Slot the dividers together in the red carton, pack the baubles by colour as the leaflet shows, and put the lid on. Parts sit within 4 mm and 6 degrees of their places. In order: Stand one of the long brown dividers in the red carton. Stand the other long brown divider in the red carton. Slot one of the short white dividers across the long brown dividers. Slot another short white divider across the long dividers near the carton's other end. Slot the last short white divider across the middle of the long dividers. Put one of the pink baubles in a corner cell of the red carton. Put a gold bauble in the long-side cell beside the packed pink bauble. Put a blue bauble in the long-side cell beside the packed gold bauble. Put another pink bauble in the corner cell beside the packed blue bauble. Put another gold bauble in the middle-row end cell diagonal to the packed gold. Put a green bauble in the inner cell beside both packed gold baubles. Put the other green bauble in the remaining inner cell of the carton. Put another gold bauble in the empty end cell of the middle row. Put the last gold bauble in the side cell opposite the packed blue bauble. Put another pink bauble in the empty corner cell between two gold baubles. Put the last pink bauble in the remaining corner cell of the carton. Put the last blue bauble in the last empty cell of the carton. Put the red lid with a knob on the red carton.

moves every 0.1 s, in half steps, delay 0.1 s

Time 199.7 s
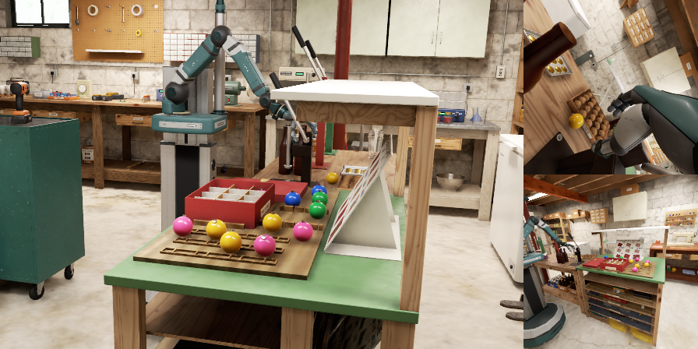C511 R554576830529589465595467497061t515509625i521585626m504585625e459471865

R554532485494498494500
R552538486
R547542486497498495500
R542546489495498496500
R538552489
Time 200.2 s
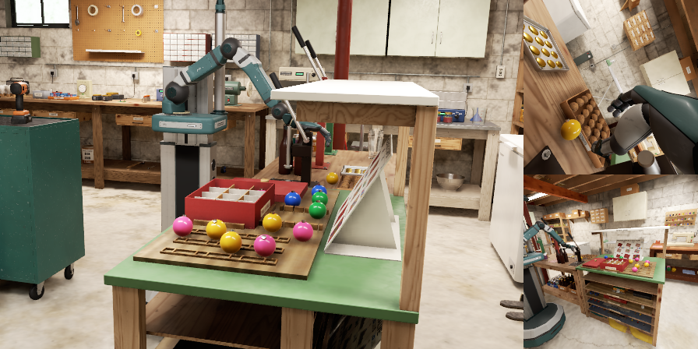C511 R569587825533586462593464500061t515508625i521585626m504585625e470486861

R530556492498500497500
R525558495
R517552497
R511542498499500498500
R509532499
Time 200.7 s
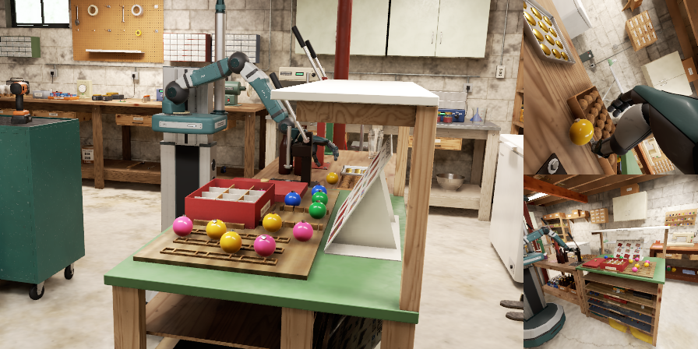C511 R576601823535586461593463501061t515508625i521585626m504585625e477500859

R507528500499500498500
R506528499
R506524499
R502514499
R500504500
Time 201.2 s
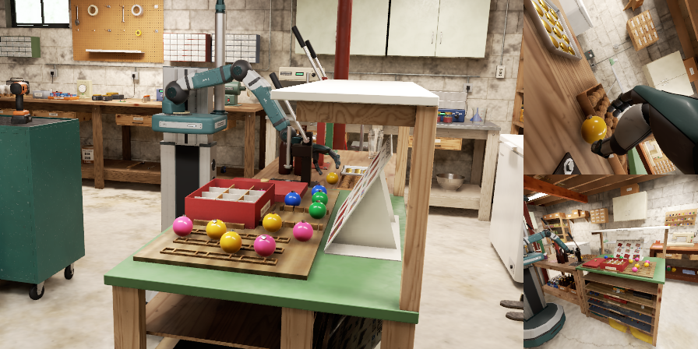C511 R578609823535585461593462501061t515508625i521585626m504585625e479506858

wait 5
R501498502
hold
hold
R498500501
hold
R500502500
R503508498
R506516494
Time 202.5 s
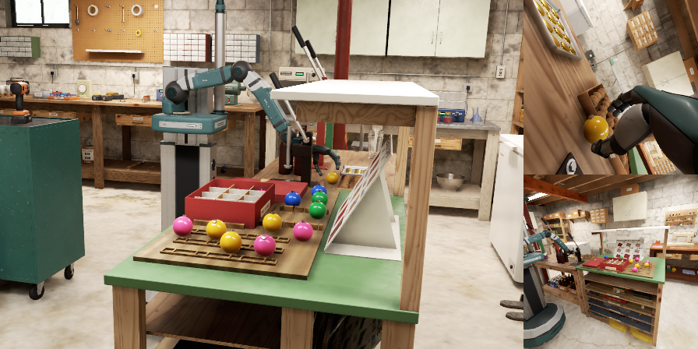C511 R578609823536585461593462501061t515508625i521585626m504585625e479507858

R508520493
R508522493
R509520495
R509518495
R507514496
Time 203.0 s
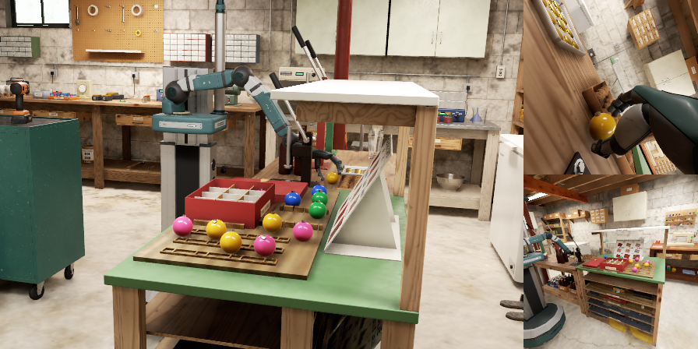C511 R581615821535585461593462501061t515508625i521585626m504585625e481513858

R502512496
R501506497
hold
R500500500
hold
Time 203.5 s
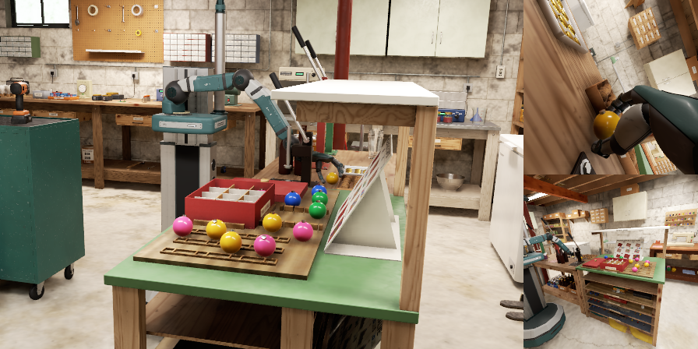C511 R581617821535585461593462501061t515508625i521585626m504585625e481515857

Rt500505500i500495500m500495500
hold
Rm500495500
Rt500504500i500501500m500495500
Rt500504500i500501500m500495500
Rt500499500m500499500
